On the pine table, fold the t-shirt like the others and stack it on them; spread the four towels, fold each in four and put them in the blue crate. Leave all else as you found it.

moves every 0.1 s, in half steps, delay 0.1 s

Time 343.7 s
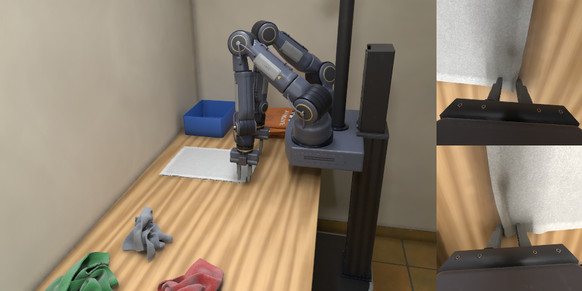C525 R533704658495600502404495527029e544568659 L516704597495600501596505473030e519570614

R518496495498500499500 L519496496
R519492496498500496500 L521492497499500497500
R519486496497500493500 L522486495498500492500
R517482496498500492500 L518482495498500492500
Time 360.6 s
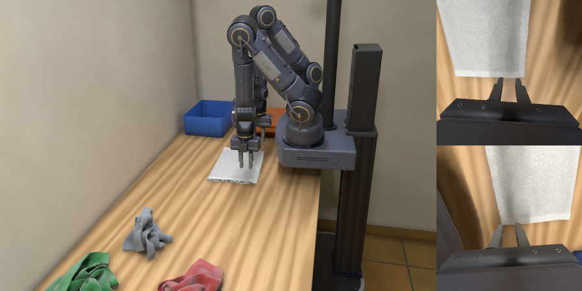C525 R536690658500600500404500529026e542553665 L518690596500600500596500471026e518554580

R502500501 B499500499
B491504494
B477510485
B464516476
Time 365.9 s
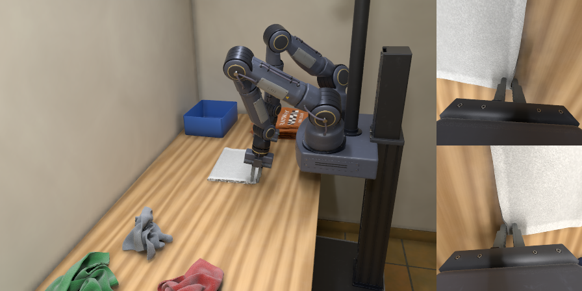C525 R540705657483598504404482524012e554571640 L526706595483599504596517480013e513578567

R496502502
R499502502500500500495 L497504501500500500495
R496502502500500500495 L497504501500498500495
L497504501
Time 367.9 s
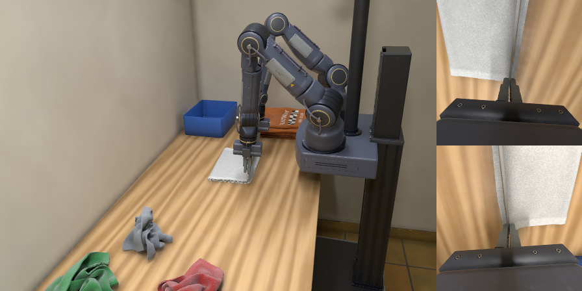C525 R532694659497600501403497522003e558562676 L518694596497600501598503478003e526561572

R478462508 L479460503497500493500e503496436
R469448508499500497500 L468446506499500497500e515488443
R461442508 L461442508
R457442511 L457444511
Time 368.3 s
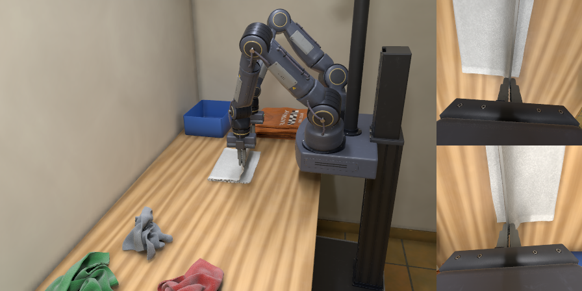C525 R526684661500600500403500522003e563560683 L512684597500600500598500478003e529558561

R452444512 L452444512
R450450511 L449448513
R449452513 L447450511
R447452511 L447452511
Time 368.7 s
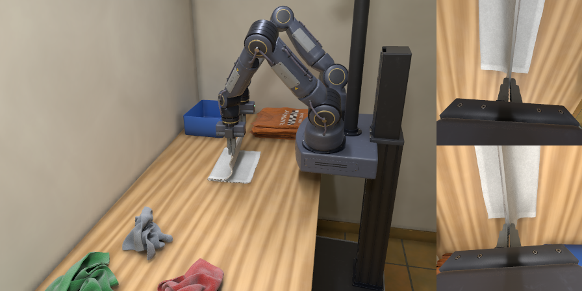C525 R515673663500600500403500522003e565559686 L501673600500600500598500478003e531556556

R445454512 L445456512
R442462513 L442462513
R438474515 L436472514
R433486516 L433484516
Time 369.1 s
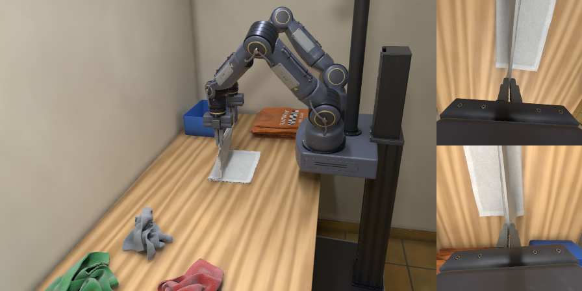C525 R503665666500600500403500522003e563561687 L489665603500600500598500478003e530558556

R430496517 L430496517
R430504517 L428506516
R439510513 L438510512
R449512513 L447512511
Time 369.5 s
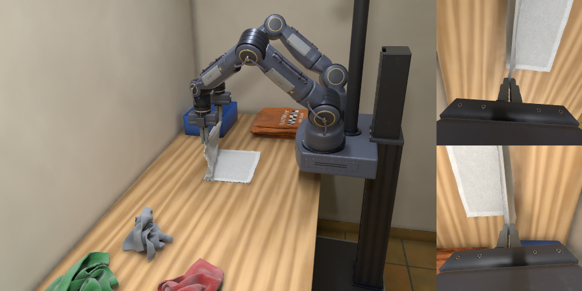C525 R488666669500600500403500522003e555569686 L474666606500600500598500478003e522565560

R462512511 L461512508
R471510508 L472512506
R486506503 L486506503
hold
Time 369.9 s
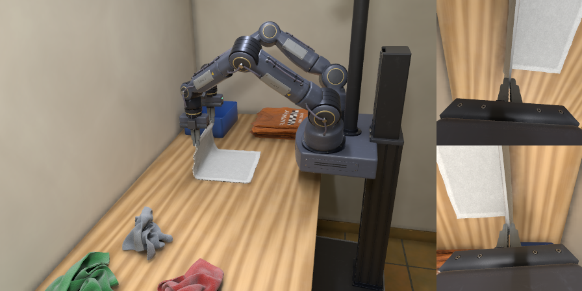C525 R482668671500600500403500522003e551574686 L468668608500600500598500478003e519569563

R502498501
hold
hold
hold
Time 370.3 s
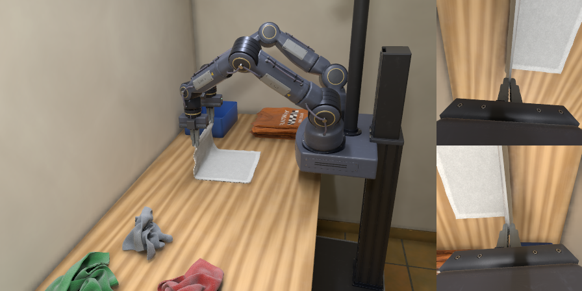C525 R482668671500600500403500522003e551574686 L468668608500600500598500478003e519569563

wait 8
R513492499 L514494500
R527486496 L527492498
R543484492 L544490495
R554488490 L555492492
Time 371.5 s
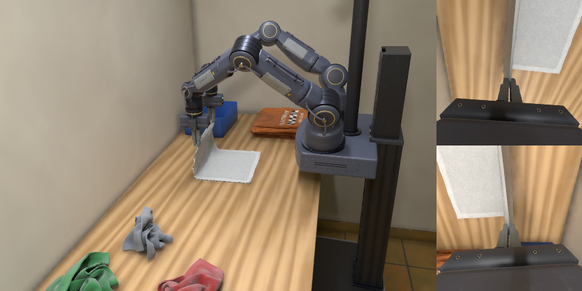C525 R486666670500600500403500522003e554570686 L472667607500600500598500478003e521566561

R562498488 L562500488
R566508486 L566510486
R572520484 L569518485
R567524484 L565522487
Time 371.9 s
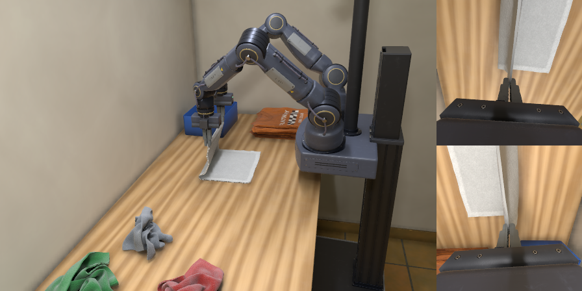C525 R497667667499600500403499522003e560564687 L484668605500600500598500478003e526561559

R566530486 L565530487
R564536486 L562534485
R560540488 L558538487
R556546486 L555544488
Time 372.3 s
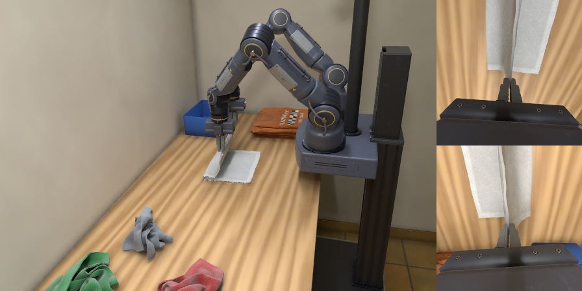C525 R511674664500600500403500522003e563561686 L496675602500600500598500478003e528559559

R554548487 L553548489
R553552489 L550550489
R550554489 L549554491
R546554491 L544554490
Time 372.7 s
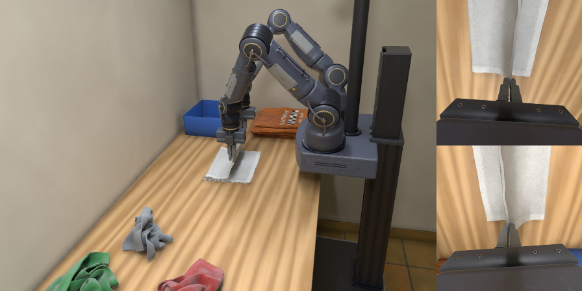C525 R522686662500600500403500522003e560562683 L508687599500600500598500478003e526561563

R539550492 L539548492
R530544493 L530542493
R522534495 L522532495e484518525
R517524496 L517524496
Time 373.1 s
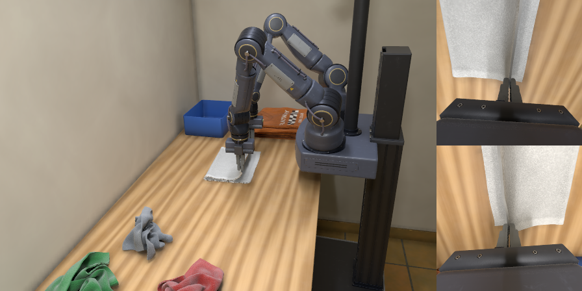C525 R528695660500600500403500522003e556566679 L514695598500600500598500478003e523564570

R511512498
L504504500
hold
hold
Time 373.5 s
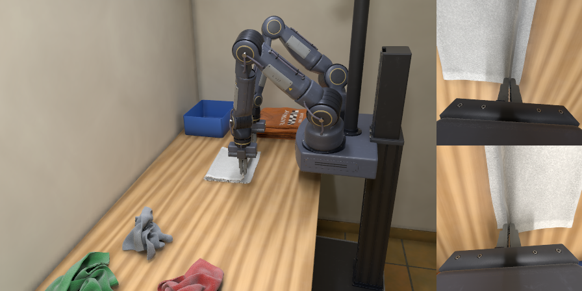C525 R530697660500600500403500522003e555566678 L515698598500600500598500478003e522565572

hold
hold
L500498500
hold
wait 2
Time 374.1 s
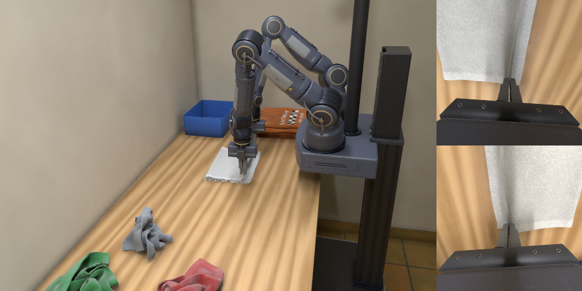C525 R530697660500600500403500522003e555566678 L515698598500600500598500478003e522565572

R504504500 L503502499
R506508499 L504508498
R510514499 L507514497
R513518499 L508516498
R516520498 L509518497
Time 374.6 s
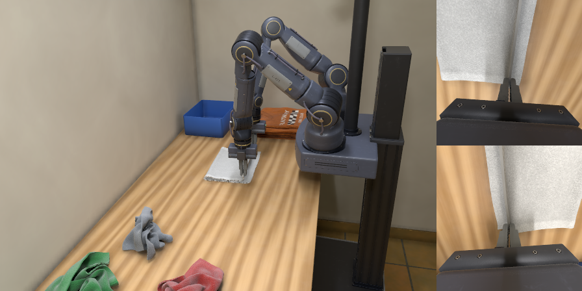C525 R531699660500600500403500522003e553568676 L515700597500600500598500478003e521567574

R514520497 L509518497
R511516498 L508516495
R508510498 L504510498
hold
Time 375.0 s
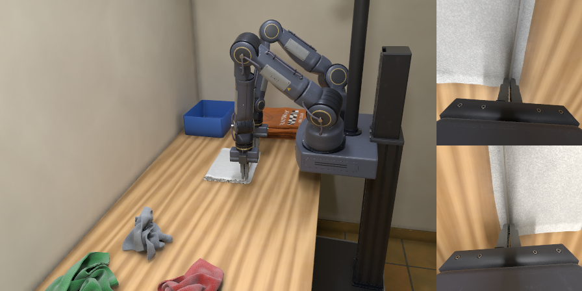C525 R533703659500600500403500522003e551570674 L517703597500600500598500478003e520568578

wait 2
R502500501500500500510 L503500499500500500504
R502500501500500500504
R504498500500500500507 L504498500500500500507
R506498499 L506498499
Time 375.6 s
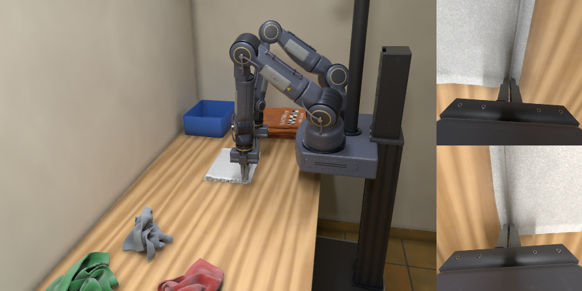C525 R533704659500600500403500522003e551570674 L517704597500600500598500478007e520569579

R507496497500500500512 L506498499500500500507
R507496497 L508496498
R508494498500500500511 L511494498500500500507
R511494498 L512492496
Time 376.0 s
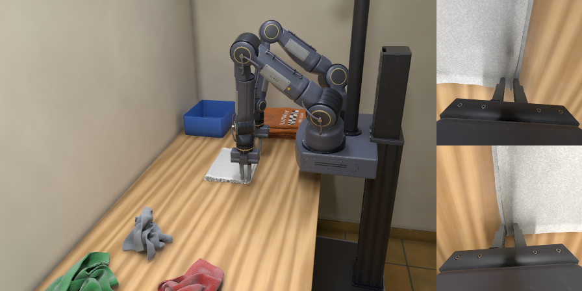C525 R534703659500600500403500522023e552569673 L518703596500600500598500478023e521568579

R514488497 L514488497
R514482497 L514482497
R511474498 L511476498
R508470498 L507470500
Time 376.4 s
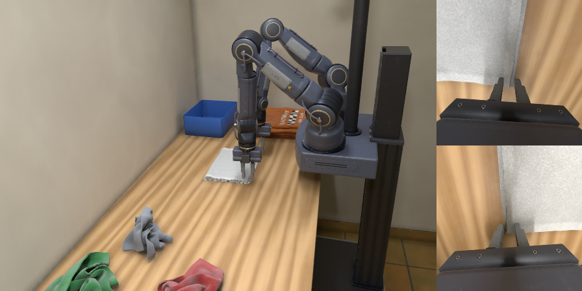C525 R536700659500600500403500522024e554566673 L520700596500600500598500478024e523565578

R506468499500500500503 L504468500500500500503
R502468501 L503468499
R500470500 L500470500
R500474500 L500474500
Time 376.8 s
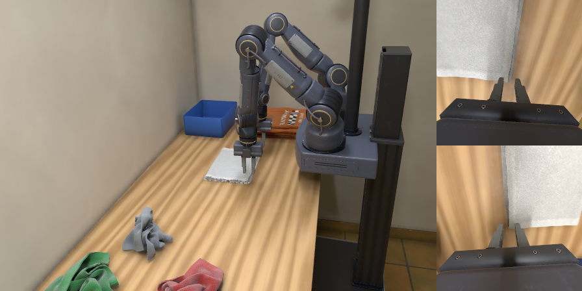C525 R537693658500600500403500522027e559561676 L520693595500600500598500478024e526560571

R499480502 L500480500500500500503
R499484502 L500484500
R500488500 L499488502
hold
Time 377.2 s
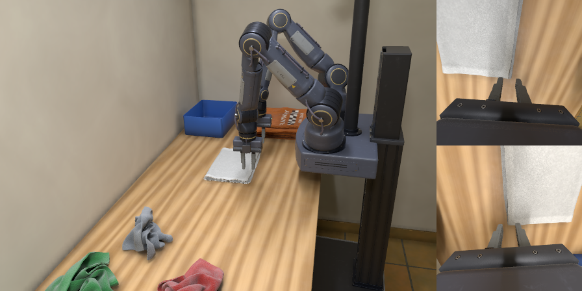C525 R536690659500600500403500522027e561559678 L520690596500600500598500478027e528559567

hold
hold
R500498493500506500500 L489498502500494500500
R498494484499514502500 L474494507498486499500
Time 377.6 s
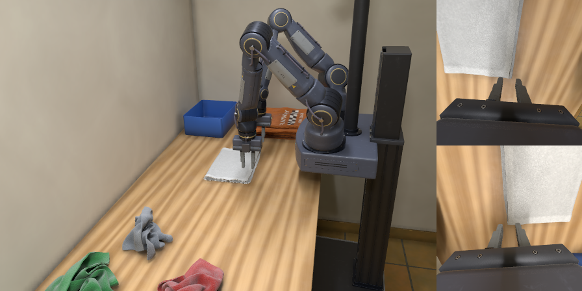C525 R536690658500600500403500524027e561559677 L519690596500600500598500479027e528559567

R496490473501520503500 L459490509498478499500
R494488468500526504504 L449488513498474499504
R494490461500532504500 L444490514498470499500
R494490458500536504506 L437490517498466499506
